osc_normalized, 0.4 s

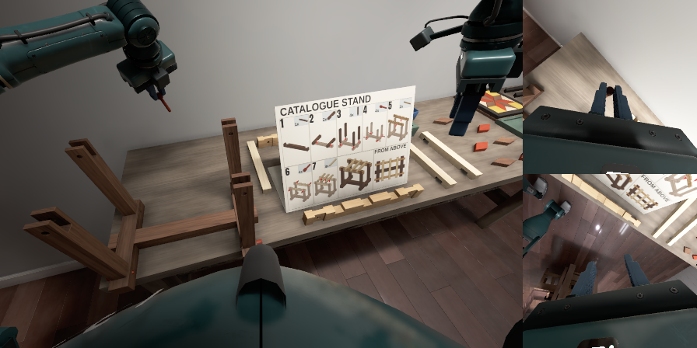R 438 -354 1129, -13 -22 -97, 86 -52 0, 51. L 640 269 1077, 46 26 -85, 73 -65 20, 14. Base. Head 0 48. Camera 108 0 1350, 67 0 -74, 0 -100 0

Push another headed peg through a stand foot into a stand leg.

[0.000, 0.000, 0.000, 0.000, 0.000, 0.000, 0.08, -0.190, 0.453, -0.336, -0.616, 0.117, 0.219, 1.00, 0.000, 0.000, 0.000, 0.000, 0.000]
